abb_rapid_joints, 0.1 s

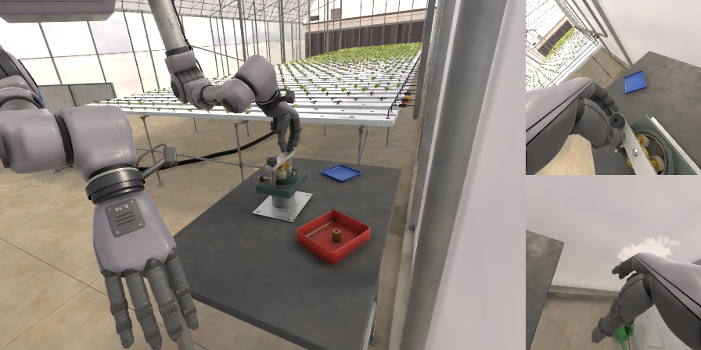R joints 29 -15 54 160 48 -168, 622 -6 133, 0 0 -100, 100 0 0, 96, tips 15 -12 123, 26 105 124, 5 106 125, -16 106 122, -40 102 103. L joints -3 8 97 -27 -107 106, 338 426 164, 0 0 -100, 38 -93 0, 35, tips 15 -22 125, 23 -72 125, 5 -72 125, -11 -40 66, -27 -37 59. Torso joints 700. Camera 928 -34 412, -77 48 -41, 56 83 -8
T_ROB_R: MoveAbsJ [29.2,-14.9,54.1,159.9,47.8,-168.3], vmax, fine, tool0;
T_ROB_R: g_MoveTo 96.0;
T_ROB_R: Set_thumb [15.0,-12.0,123.1];
T_ROB_R: Set_index [25.9,105.4,124.4];
T_ROB_R: Set_middle [5.0,106.3,125.3];
T_ROB_R: Set_ring [-16.1,106.2,121.7];
T_ROB_R: Set_little [-39.7,102.0,103.2];
T_ROB_L: MoveAbsJ [-2.6,8.5,96.8,-26.8,-106.9,106.4], vmax, fine, tool0;
T_ROB_L: g_MoveTo 35.1;
T_ROB_L: Set_thumb [14.7,-21.5,124.5];
T_ROB_L: Set_index [22.7,-71.6,125.2];
T_ROB_L: Set_middle [5.0,-71.6,125.2];
T_ROB_L: Set_ring [-11.3,-40.4,65.8];
T_ROB_L: Set_little [-27.0,-37.4,59.4];
Set_torso [699.6];

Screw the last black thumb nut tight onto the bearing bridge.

T_ROB_L: MoveAbsJ [-2.6,8.5,96.7,-26.8,-106.8,106.6], vmax, fine, tool0;
T_ROB_L: g_MoveTo 34.4;
T_ROB_L: Set_thumb [14.7,-22.6,124.5];
T_ROB_L: Set_index [22.7,-70.9,125.2];
T_ROB_L: Set_middle [5.0,-70.6,125.1];
T_ROB_L: Set_ring [-11.5,-40.3,65.2];
T_ROB_L: Set_little [-27.1,-37.3,59.3];
